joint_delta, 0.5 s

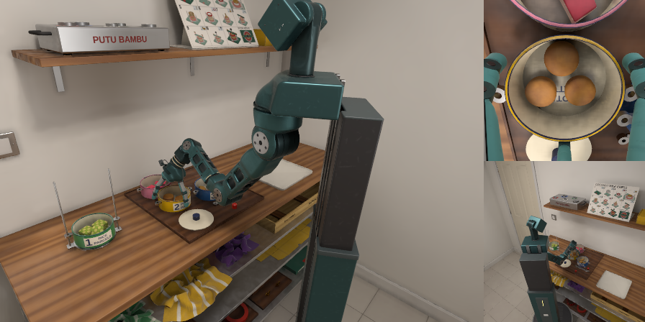R joints 41 32 85 37 -93 119, 509 -290 61, 9 -8 -99, -88 -46 -4, 148, tips 0 -84 153, 73 42 152, -73 42 153. Torso joints 685. Base. Camera 51 786 760, 14 -90 -42, -99 -17 4

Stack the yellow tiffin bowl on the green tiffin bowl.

R501497497500506495491t500506500i493495501m506496501 B500500500
